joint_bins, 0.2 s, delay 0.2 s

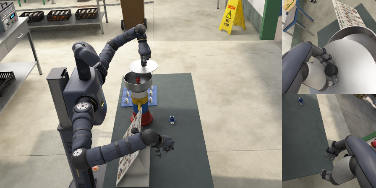R joints 87 83 -72 94 118 -76 -43, 476 -410 303, 1 4 -100, 58 82 4, 27, tips 15 26 124, 24 67 125, 6 68 125, -10 40 66, -21 39 59. L joints 115 81 -79 111 132 -92 -35, 368 305 416, 1 1 -100, -21 98 1, 24, tips 15 -25 124, 23 -64 125, 6 -64 125, -10 -43 56, -22 -42 51. Torso joints 640. Base. Camera 486 -1438 1336, -7 83 -55, 100 4 -7

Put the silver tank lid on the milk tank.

128 128 128 128 128 128 128 70 128 128 128 128 128 128 128 128 128 128 128 128 128 128 128 128 124 125 141 131 136 127 23 128 126 128 128 129 128 128 128 128 128 128 128 128 128 128 128 128 128 128
